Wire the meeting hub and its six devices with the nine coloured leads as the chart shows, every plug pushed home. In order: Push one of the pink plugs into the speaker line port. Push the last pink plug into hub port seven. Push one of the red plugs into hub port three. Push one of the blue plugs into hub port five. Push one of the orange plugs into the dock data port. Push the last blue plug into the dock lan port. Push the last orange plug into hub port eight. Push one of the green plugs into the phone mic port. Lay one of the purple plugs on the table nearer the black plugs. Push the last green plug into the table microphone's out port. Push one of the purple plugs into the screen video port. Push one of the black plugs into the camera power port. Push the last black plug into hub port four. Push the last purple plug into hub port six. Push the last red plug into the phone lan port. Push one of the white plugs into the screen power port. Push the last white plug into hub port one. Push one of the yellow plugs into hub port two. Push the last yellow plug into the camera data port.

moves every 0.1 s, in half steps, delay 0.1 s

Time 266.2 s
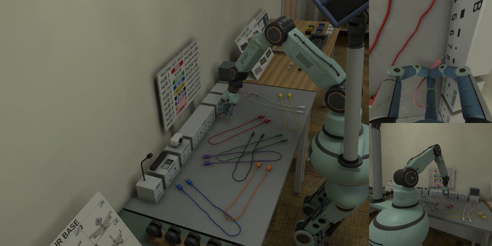C533 R529777686472595512451475584001t500490632i506503630m493506633e587649641

R503504467509542514500
R502506478504532511500
R500504487501522508500
R499504492499518509500t500507495i494497496m510493492
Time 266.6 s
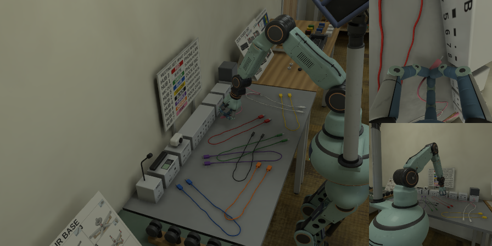C533 R529777681468592523475469592001t500490632i506503630m493506633e586647637

R500504494501518508500
R500504494501518508500
R496508491498520511500
R493510488498526518500
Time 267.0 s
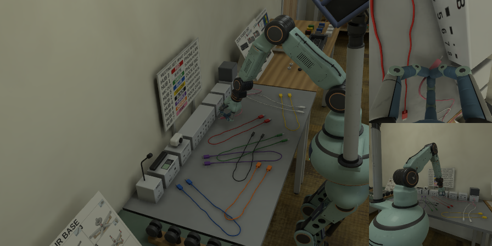C533 R529778679466590528491468594001t500490632i506503630m493506633e585647635

R488512490500528522500
R483514494499524520500
R479514501499516515500
R477514507500508513500
